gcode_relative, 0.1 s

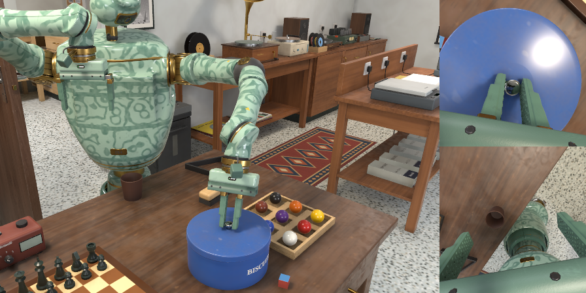R 445 -5 327, 0 0 -100, 0 -100 0, 110. L 682 358 115, 33 -11 -94, -31 -95 0, 20. Camera 1443 287 623, -92 5 -38, 5 100 2

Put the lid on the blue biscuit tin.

T2 G91 G1 X0.2 Y0.9 Z-2.9 A0.0 B0.0 C0.0 S0.0
